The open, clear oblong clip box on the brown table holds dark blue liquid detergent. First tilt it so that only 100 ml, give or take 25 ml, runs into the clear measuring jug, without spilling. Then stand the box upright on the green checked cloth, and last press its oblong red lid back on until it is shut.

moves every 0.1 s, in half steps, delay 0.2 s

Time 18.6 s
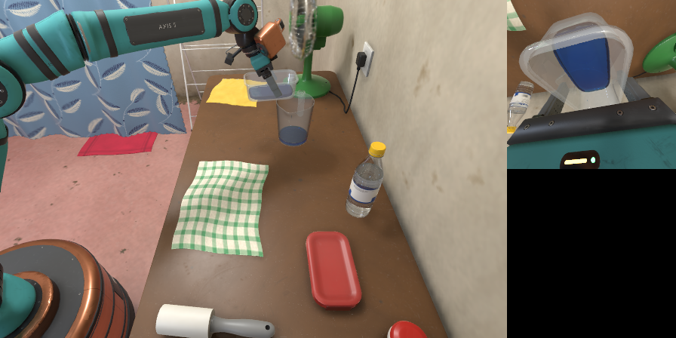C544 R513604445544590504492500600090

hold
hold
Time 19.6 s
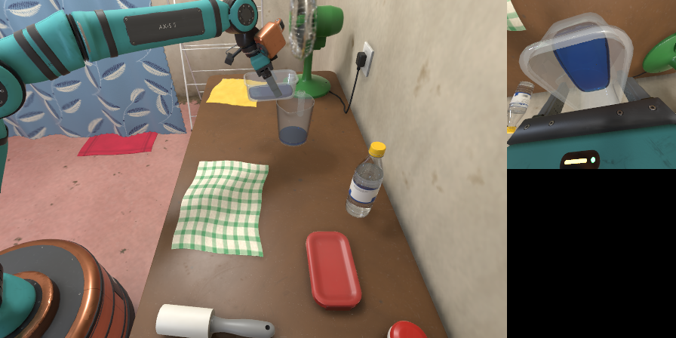C544 R513604445544590504492500600090

R472482443500512500500
R461480421498516500500
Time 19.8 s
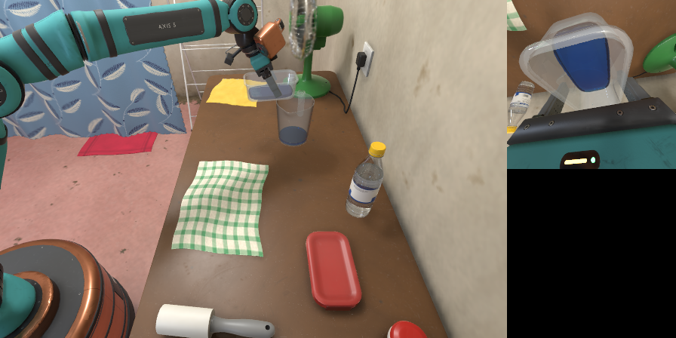C544 R513604444544590504493500600090

R452482400498522500500
R447492385498526500500
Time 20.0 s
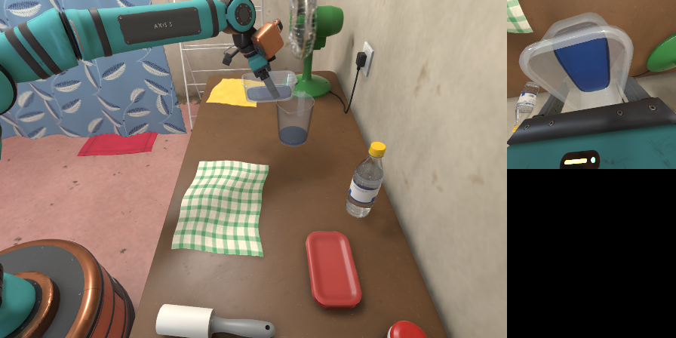C544 R511603441544590502496500600090

R442502372500528500500
R439516369500528500500
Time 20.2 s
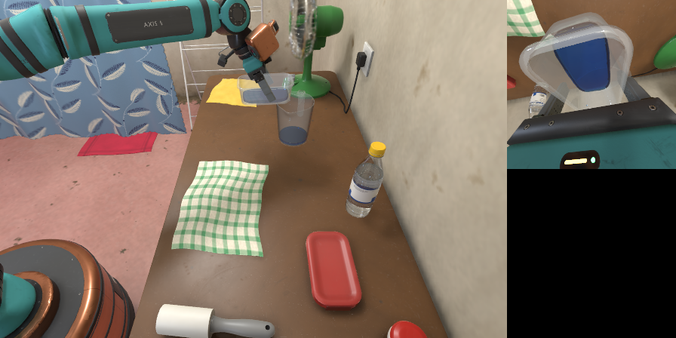C544 R508602434544590500501500600090

R439526369500528500500
R439536371498528500500
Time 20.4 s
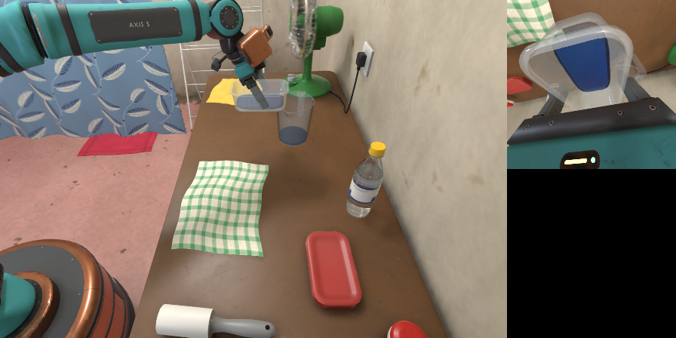C544 R504602424544590496509500600090

R440544374498528500500
R440552376498528502500
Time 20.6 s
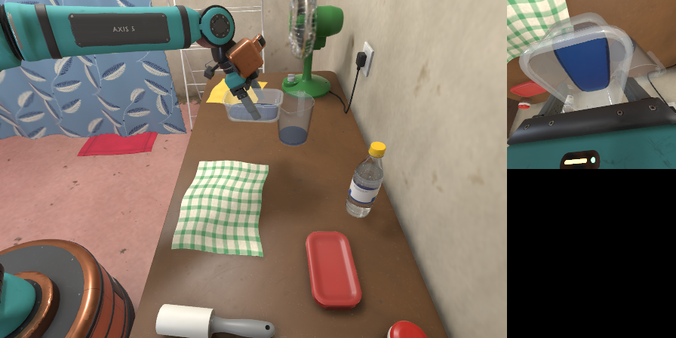C544 R499604413544590493517500599090

R442558378500526502500
R443564382500526502500
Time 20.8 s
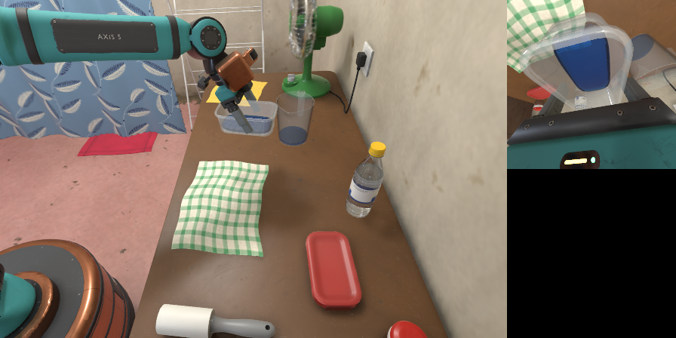C544 R494608403543589489524500597090

R445566384500526500500
R446574389498524500500
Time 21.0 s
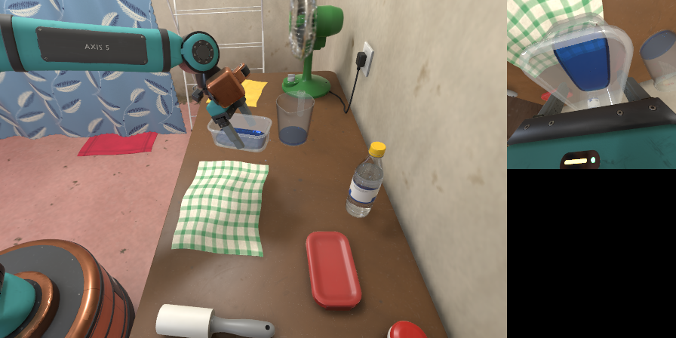C544 R490613393542590486532500595090

R449580397500522500500
R460588419500518502500
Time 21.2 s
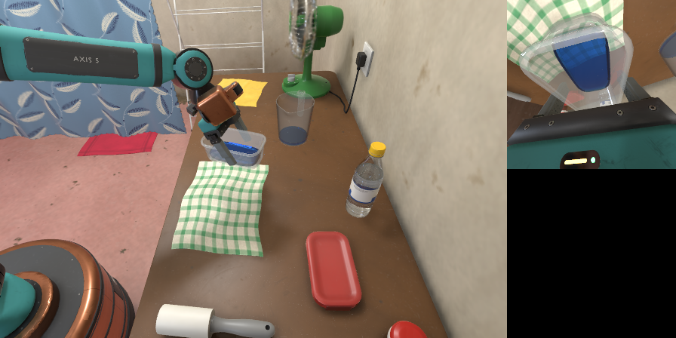C544 R485619383541590483538500592090

R472590445500512502500
R486582472
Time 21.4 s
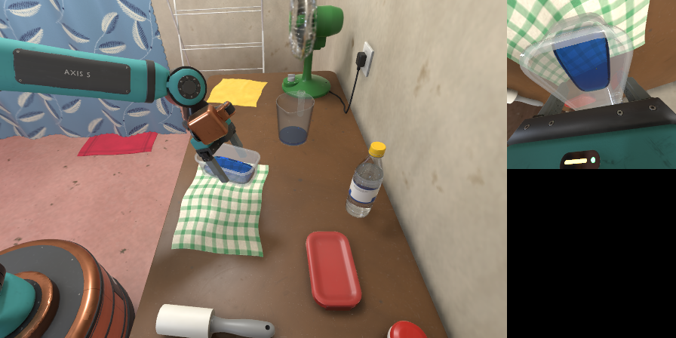C544 R481625375540589480544500590090

R492568487
R495546495500502500500
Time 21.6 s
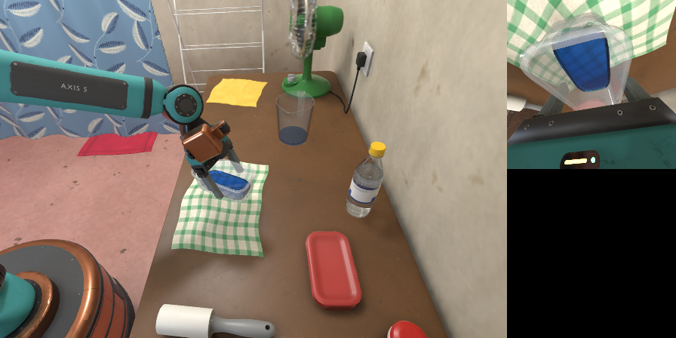C544 R479633369539590479548500588090

R496528497
R498514500
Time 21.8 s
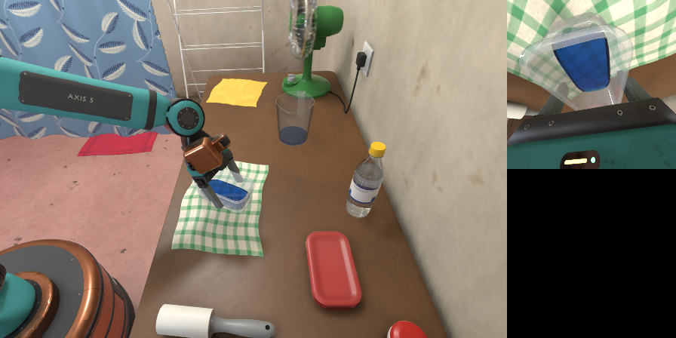C544 R478639368538590478549501587090

R498506498500500500520
hold
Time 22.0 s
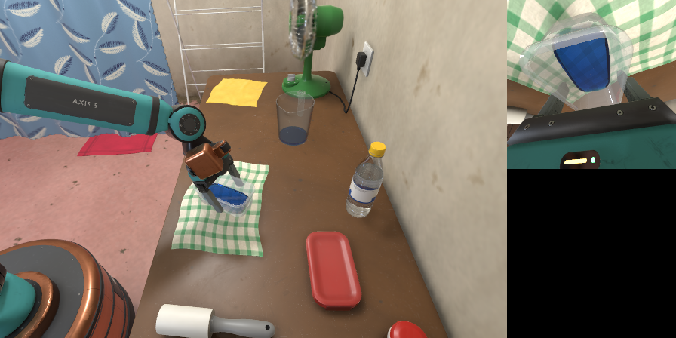C544 R478643368538590478549500587090

hold
hold
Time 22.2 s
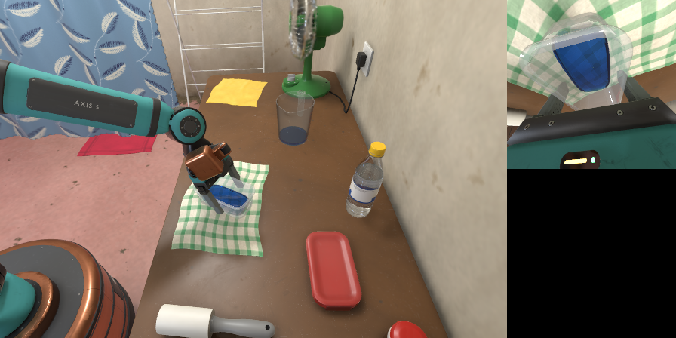C544 R478644368538590478549501587100

hold
hold
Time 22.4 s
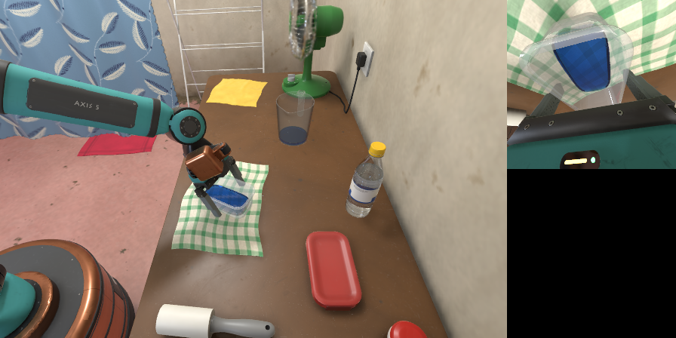C544 R478644368538590478549501587110

R498486500
R500472500
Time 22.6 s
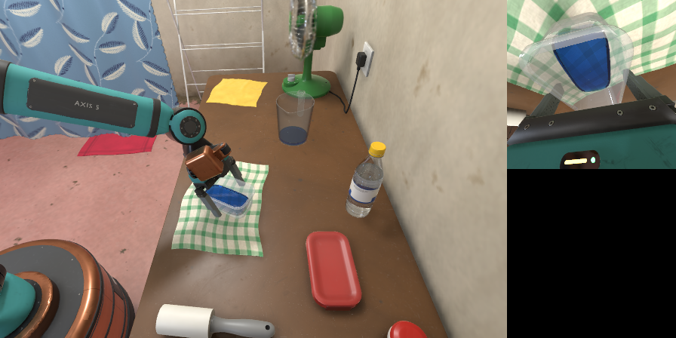C544 R478644368538590478549501587110

R503448496500502498500
R512426490500506500500
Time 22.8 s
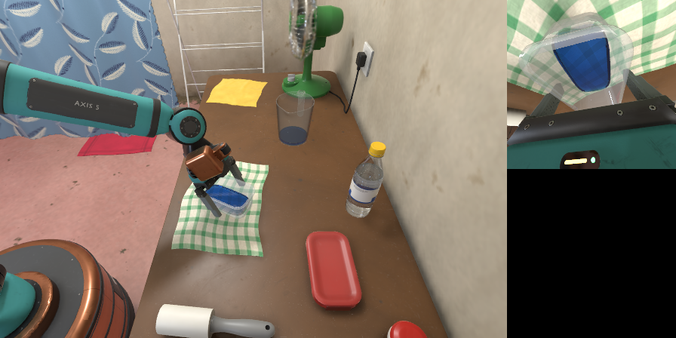C544 R478644368538590478549501587110

R532412477500518500500
R554412464500528500500
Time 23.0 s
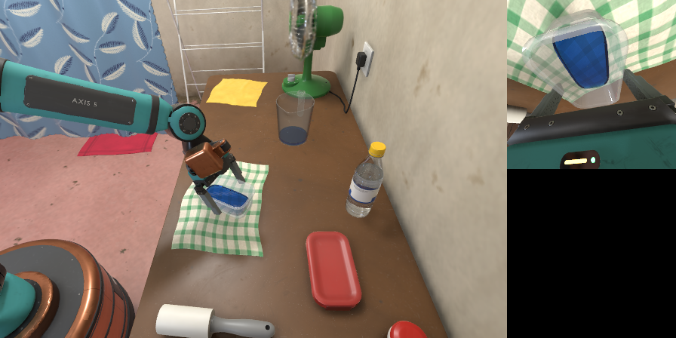C544 R478640368538590478550501587110

R574432453500538498500
R585456446500544498500
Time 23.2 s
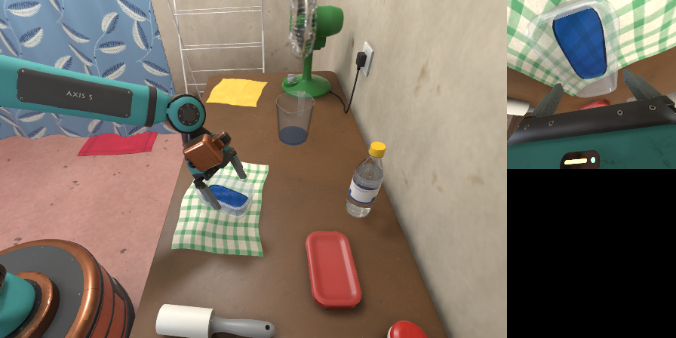C544 R480634366538590476552500585110

R590478443498546498500
R590494443498548500500
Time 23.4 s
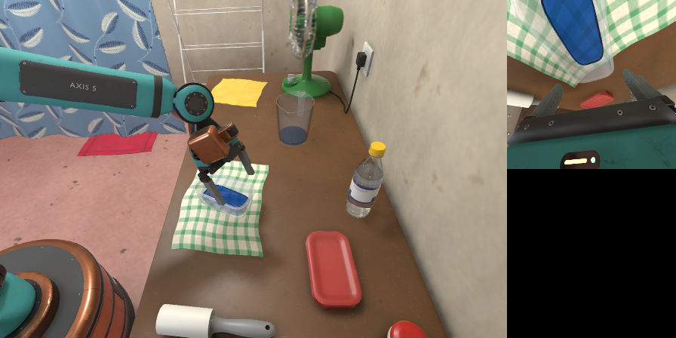C544 R485627363535590473560500580110

R588506442498548500500
R588512442498548498500
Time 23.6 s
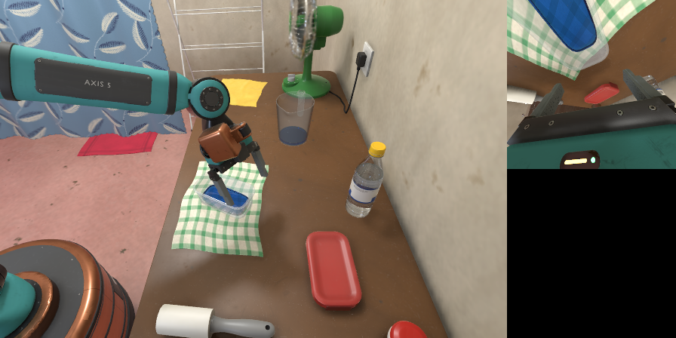C544 R493625359532590469570500571110

R588516442498548498500
R590518443498546498500
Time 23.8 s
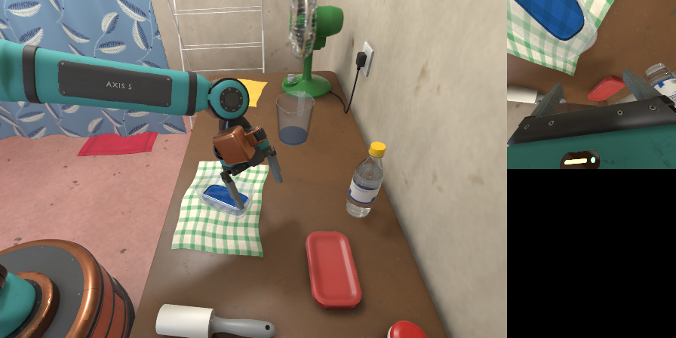C544 R500625354527590465579500561110

R590520443498546500500
R588520442498546500500
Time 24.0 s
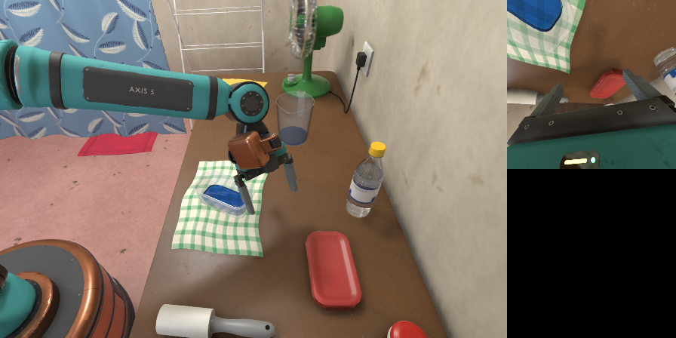C544 R508627350522589461587500550110

R587518444498548500500
R585518446498546498500
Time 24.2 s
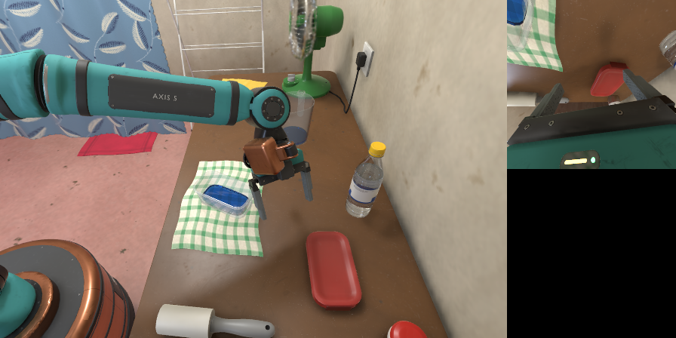C544 R515628345517589458592500538110

R578516449498542498500
R567514456498536498500
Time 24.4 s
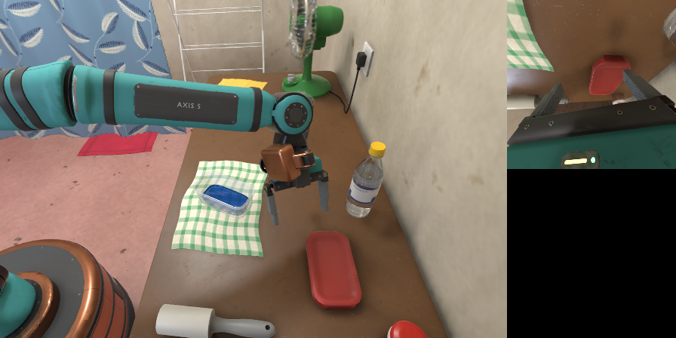C544 R522630341511589456597500525110

R549510467498528500500
R534506477500520500500
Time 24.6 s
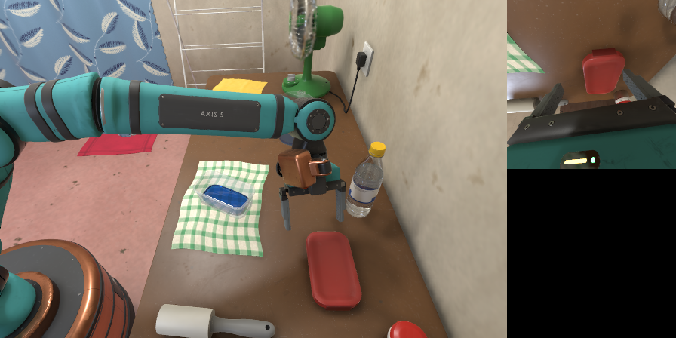C544 R529632337506589455599500513110

hold
hold
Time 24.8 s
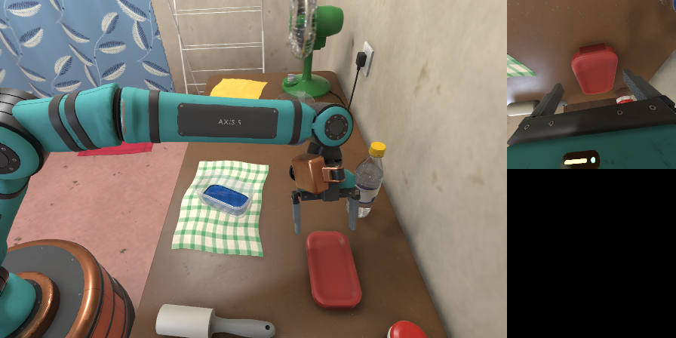C544 R534633333502589454600500504110

hold
hold
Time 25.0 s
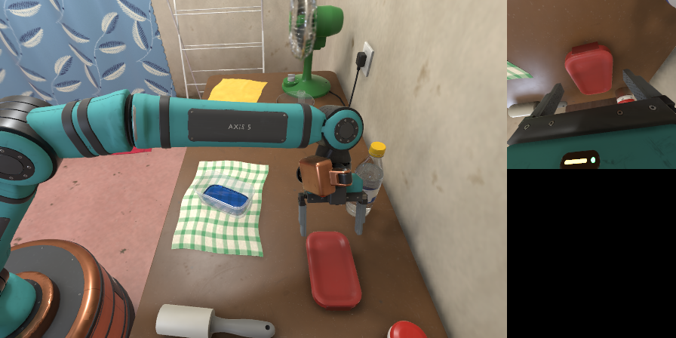C544 R536634332500589454600500499110

R500498498
hold
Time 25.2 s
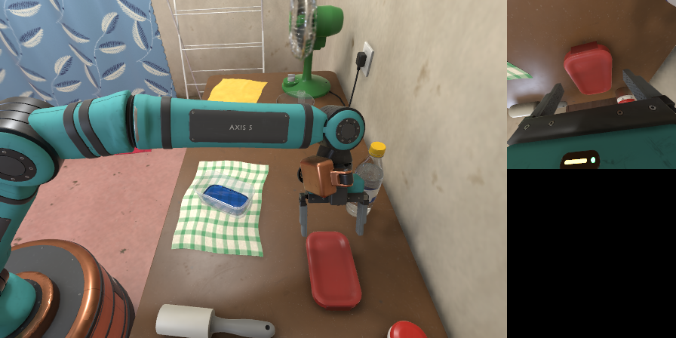C544 R537634332499589454600500499110

R497502493
R494510487500502500500
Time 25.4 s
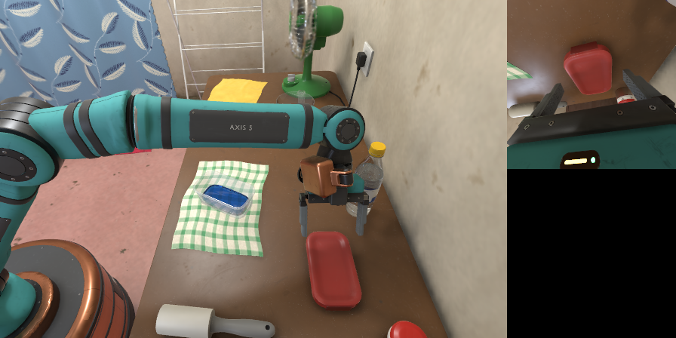C544 R537634332499589454600500499110

R492524472
R491542454500504500500
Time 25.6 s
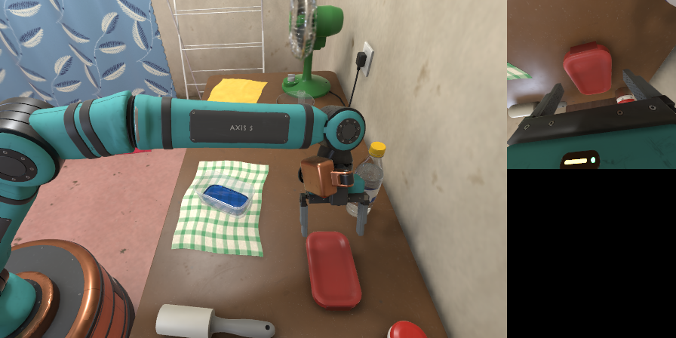C544 R537634332499589454600500499110

R491554440
R494558434
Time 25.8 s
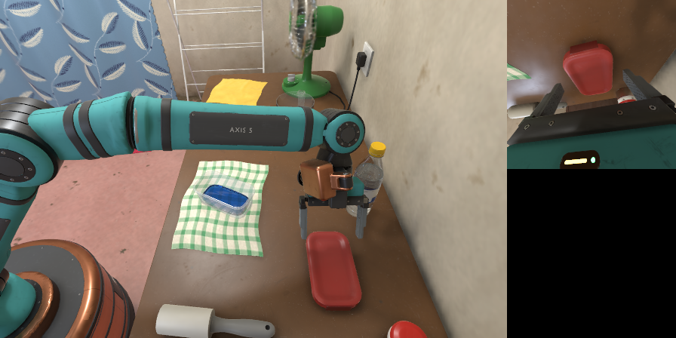C544 R536635330499589454600500498110

R495550443
R496538457
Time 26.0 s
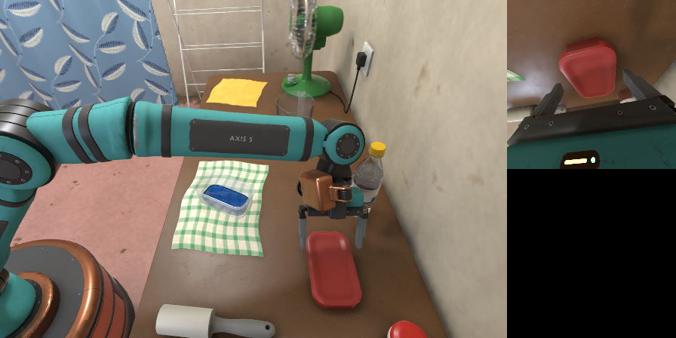C544 R536640326499589454600500497110

R496524471
hold
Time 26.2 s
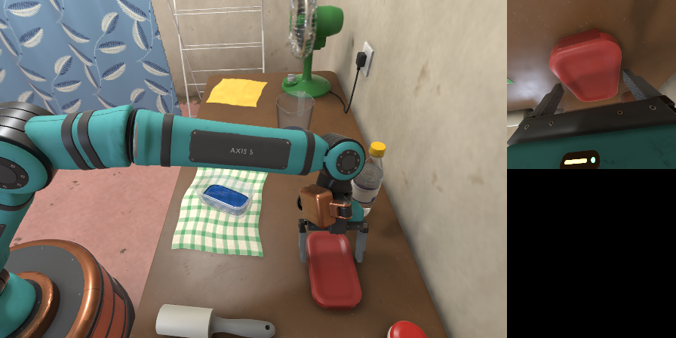C544 R535645321498589454600500497110

hold
hold
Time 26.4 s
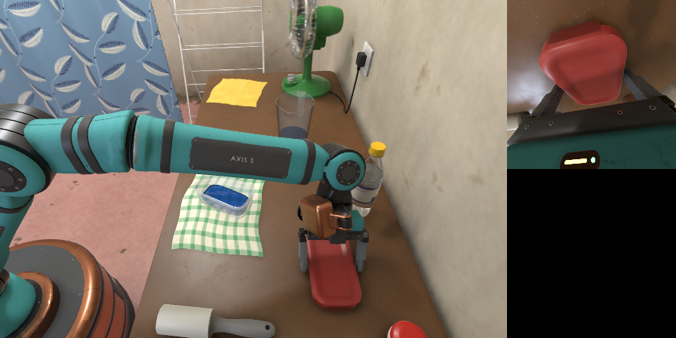C544 R535647318498589454600500497110

R498498498500500500460
R498498500500500500460
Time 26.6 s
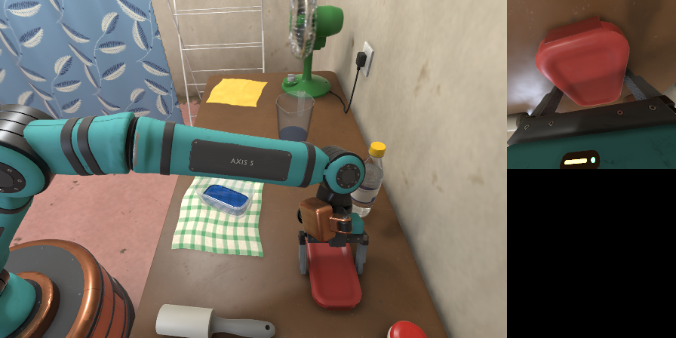C544 R535648318498589454600500497110

R498498500500500500460
R498498500500500500490
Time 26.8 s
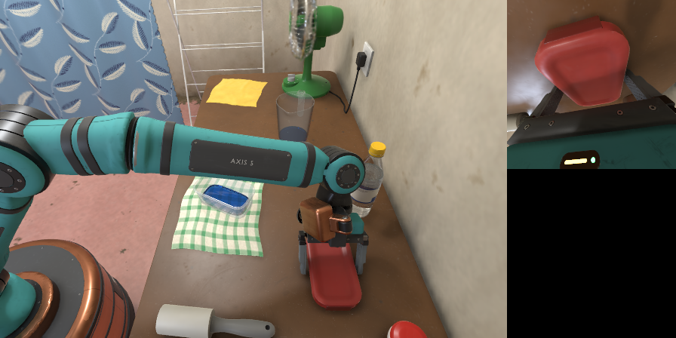C544 R535648317498589454600500497101

R498498500500500500490
R498498500500500500490
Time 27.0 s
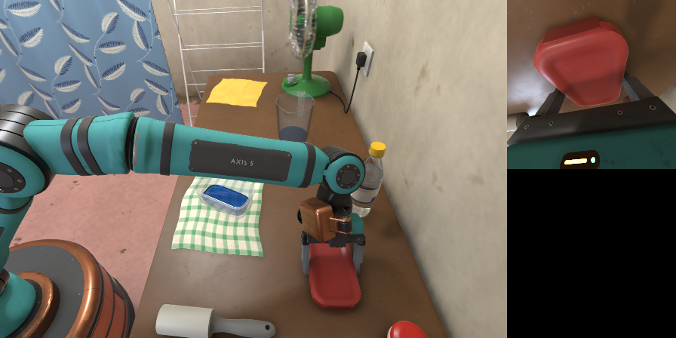C544 R535648317498589454600500497097

hold
hold
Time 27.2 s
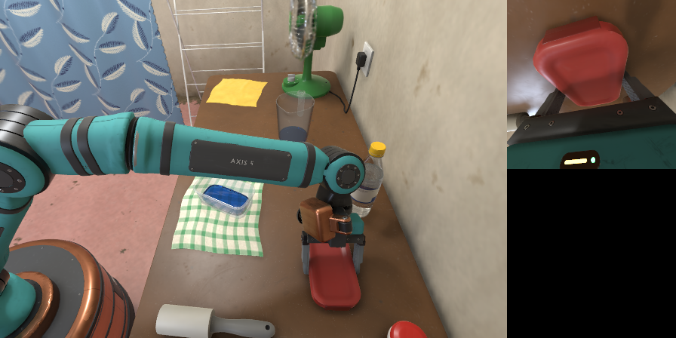C544 R535648317498589454600500497097

hold
hold
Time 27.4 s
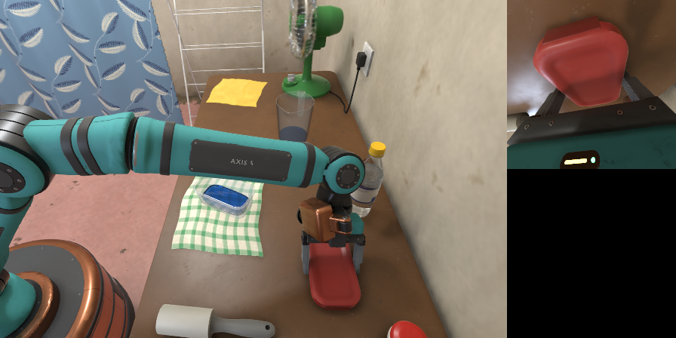C544 R535648317498589454600500497097

R498486498
R498472500
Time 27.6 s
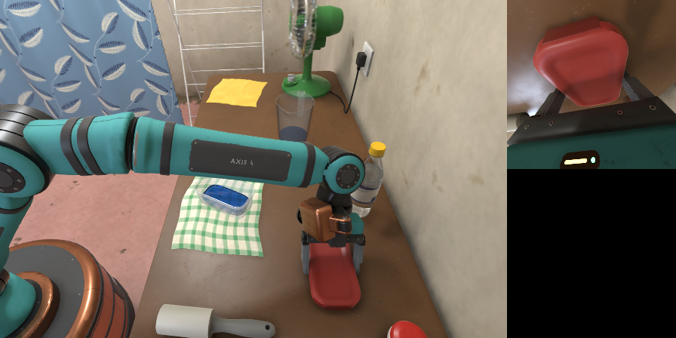C544 R535648317498589454600500497097

R491444507502496498500
R479422517502490498500
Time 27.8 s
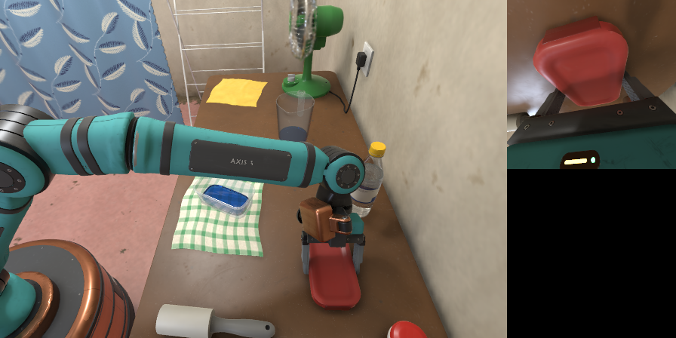C544 R535648317498589454600500497097

R458406536506478499500
R439408554510466500500
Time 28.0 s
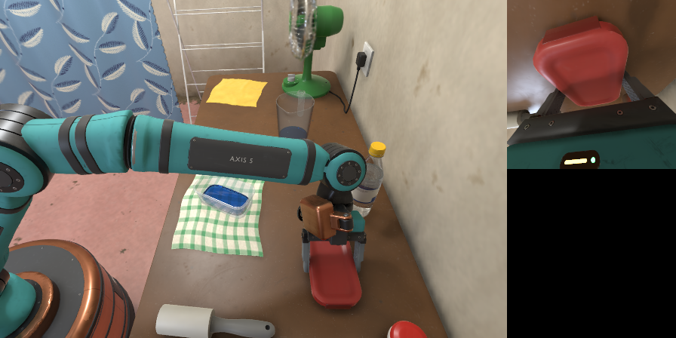C544 R535645318499589454600500497097

R423422565512458502500
R416438572514454502500
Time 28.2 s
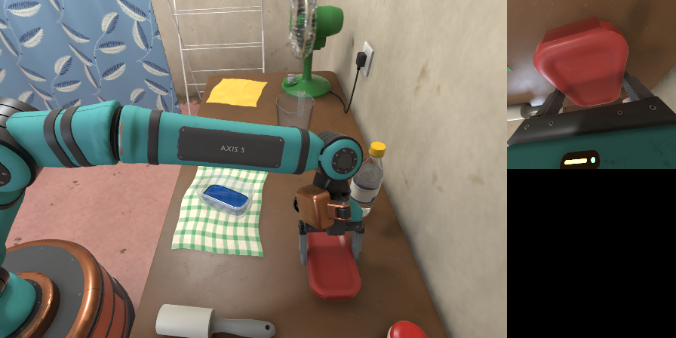C544 R533638320501589455600500502097

R414454574514454504500
R412464576514454504500
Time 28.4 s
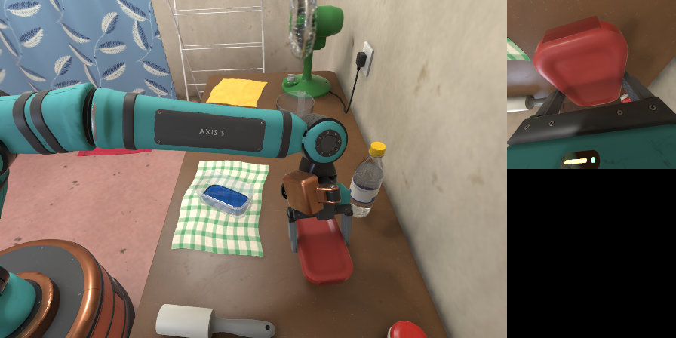C544 R527631325506591458599500513097

R412472576513452506500
R412476576513452506500
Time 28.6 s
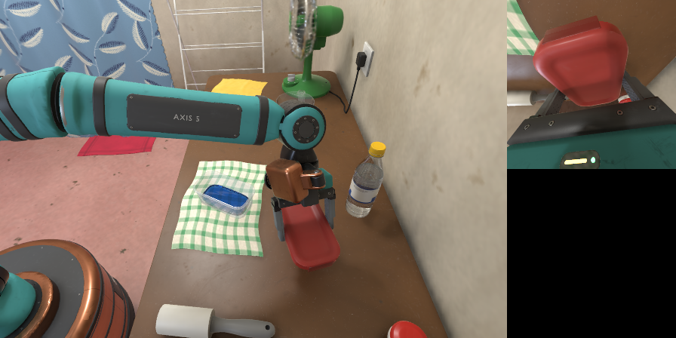C544 R520627331510592463596500526097

R411478578513452506500
R410478575513452508500
